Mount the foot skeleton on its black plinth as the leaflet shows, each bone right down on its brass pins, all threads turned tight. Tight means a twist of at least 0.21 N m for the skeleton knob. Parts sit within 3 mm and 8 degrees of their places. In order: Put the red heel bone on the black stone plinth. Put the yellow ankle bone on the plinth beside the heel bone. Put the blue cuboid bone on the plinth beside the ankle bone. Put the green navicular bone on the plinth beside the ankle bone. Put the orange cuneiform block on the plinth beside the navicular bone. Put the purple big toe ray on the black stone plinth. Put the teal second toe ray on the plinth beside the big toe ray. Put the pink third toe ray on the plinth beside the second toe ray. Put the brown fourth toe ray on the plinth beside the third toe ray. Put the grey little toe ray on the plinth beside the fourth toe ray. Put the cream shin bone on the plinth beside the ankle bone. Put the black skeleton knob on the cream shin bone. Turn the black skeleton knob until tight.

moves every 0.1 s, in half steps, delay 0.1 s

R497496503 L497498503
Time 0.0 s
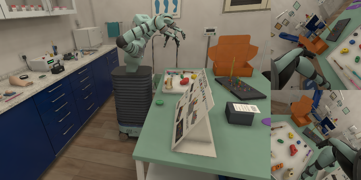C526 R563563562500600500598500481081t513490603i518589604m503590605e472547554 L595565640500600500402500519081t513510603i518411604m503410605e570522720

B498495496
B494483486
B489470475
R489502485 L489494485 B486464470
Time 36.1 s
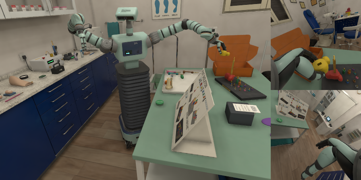C526 R409548541500600500524500403081t513490603i518589604m503590605e366523626 L669584571522587457411500455035t513486605i517439605m503439605e613535649

L554474480498536500500
L550478479498534500500
L546482480496532499500
L539488484496526499500
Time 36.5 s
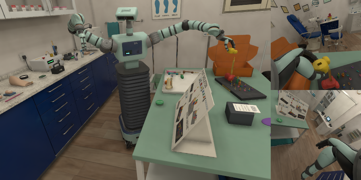C526 R409548542500600500524500403081t513490603i518589604m503590605e366523626 L679579567511588453403500477035t513486605i517439605m503439605e613537647

L531496489496520499500
L520502492498514500500
L509504498498510498500
L502502500
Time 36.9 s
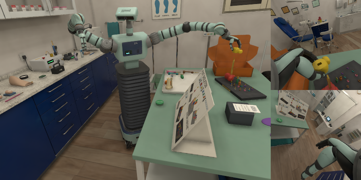C526 R409548541500600500524500403081t513490603i518589604m503590605e366523626 L686579563502587451400499494035t513486605i517439605m503439605e613541641

hold
hold
hold
Lt502469490m501511497
hold
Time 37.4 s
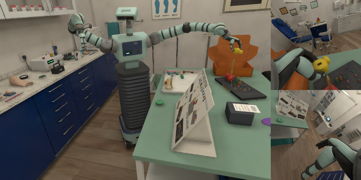C526 R409548542500600500524500403081t513490603i518589604m503590605e366523626 L687580563502587450400500496035t513486605i517439605m503439605e613541641

L496496501
hold
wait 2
L498498502
L494502499498500502500
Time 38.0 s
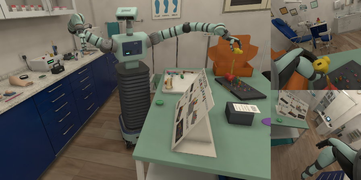C526 R409548542500600500524500403081t513490603i518589604m503590605e366523626 L686580563502587450400500496035t512486604i517439605m503439606e613541641

L492504498
L494504499
L494504499498500500500
L492504498
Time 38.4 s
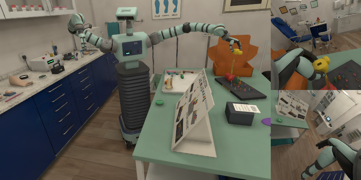C526 R409548541500600500524500403081t513490603i518589604m503590605e366523626 L686581562502586449400500496035t512486604i517439605m503439606e613542641

L492504498498500502500
L493504496
L493504496
L492506498498500500500
